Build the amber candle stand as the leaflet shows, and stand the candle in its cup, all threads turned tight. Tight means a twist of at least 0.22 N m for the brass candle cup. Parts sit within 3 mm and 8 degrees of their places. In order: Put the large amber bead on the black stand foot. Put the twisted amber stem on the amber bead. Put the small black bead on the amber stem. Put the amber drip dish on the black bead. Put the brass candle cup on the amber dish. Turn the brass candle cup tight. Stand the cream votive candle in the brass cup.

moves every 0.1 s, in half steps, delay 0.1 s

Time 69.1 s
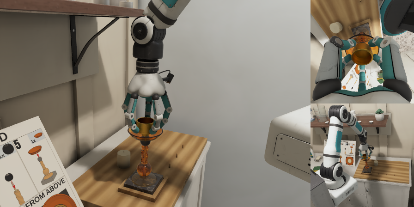C518 R496570418500600500502500400059t500462647i536489647m522530647r478531647l464489647e559436382

R502498499500392502500t500506500i495501500m497495500r503496500l505501500
R502498500500414502500t500506500m496495500r503496500l505501500
R504498501500456500500t500501500i495501500m496495500r503496500l505501500
Rt500500499i495502500m499499499r500499500l500501500
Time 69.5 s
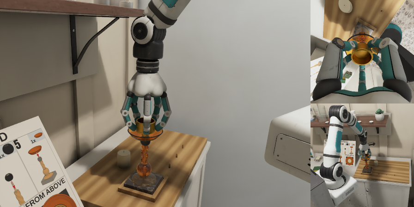C518 R496570418500600500571500430051t500467647i532489647m519527647r480528647l467489647e559436382

R502498499500498500500i495502500
Rt500506498i497501498m496494497r504496498l506503498
Rt500510497i492503496m493490496r507491496l511504496
R502498499500520500500t500512496i488504494m491487494r510488494l515505494
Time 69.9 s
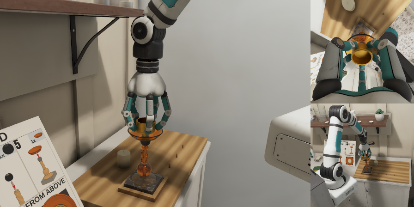C518 R496570418500600500573500432051t500467647i530490647m519526647r480527647l467489647e559436382

R504498499500562500500
R504498499500594500500r508488495
R504498499500606500500m490488494r507488495l513504495
R502498499500608500500
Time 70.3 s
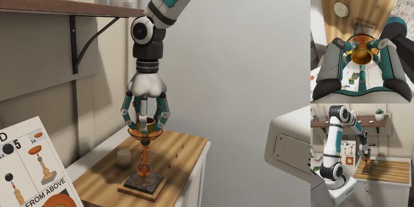C518 R496570418500600500541500409048t500468647i530490646m519525647r481527647l469490647e559436382

R502498500500608500500
R502498500500606500500
R502498500500606500500
R502498500500606500500
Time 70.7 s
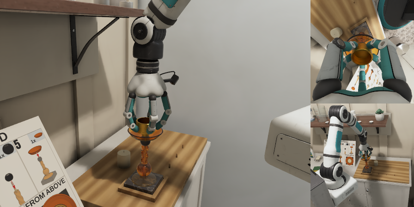C518 R496570418500600500455500411048t500468647i530490646m518525647r481527647l469489647e559436382

R504498501500608500500
R504498501500608500500
R504498501500606500500t500510497m490489495
R504498501500606500500
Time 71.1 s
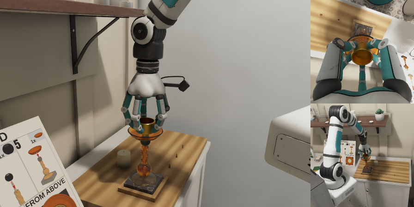C518 R496570418500600500408500461048t500468647i530490646m519526647r481527647l469489647e559436382

R504498501500608500500
R504498501500608500500
R504498501500606500500
R504498501500606500500
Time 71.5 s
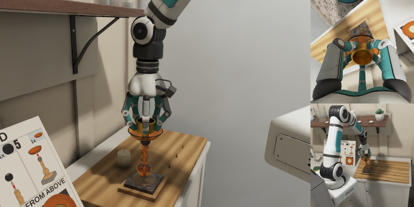C518 R496570418500600500408500538048t500468647i530490646m518526647r481527647l469490647e559436382

R504498501500608500500
R504498499500608500500
R504498499500606500500
R504498499500606500500
